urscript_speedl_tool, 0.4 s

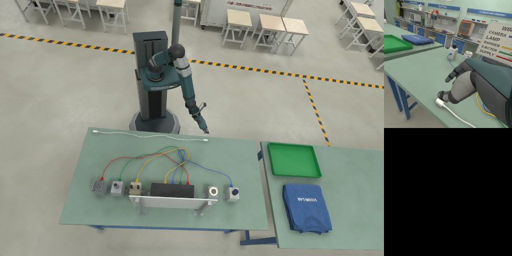R 293 1296 761, 52 85 -2, 20 -14 -97, 17, tips 15 24 124, 15 69 125, 6 43 74. Base. Camera 2248, 12 85 51, 99 -14 0

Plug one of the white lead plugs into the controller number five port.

speedl(in_tool([-0.137, 0.009, 0.056, -0.12, 0.37, 0.62]), a=5)
rq_move(210)
set_thumb([0.000, 0.000, 0.000])
set_index([0.000, 0.000, 0.000])
set_middle([0.000, 0.000, 0.000])
set_base([0.000, 0.000, 0.000])
